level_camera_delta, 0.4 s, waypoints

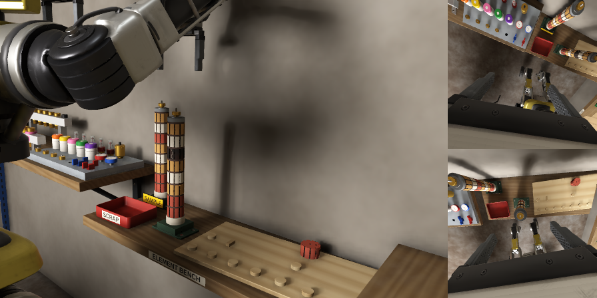R -115 -8 948, 0 100 0, 87 0 -49, 110. L -436 -93 1032, 0 100 0, 87 0 -49, 110. Base. Camera 442, 1 21 98, 100 -3 0

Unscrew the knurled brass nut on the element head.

R503497498500540500500 L492532498505511488500 B500500500
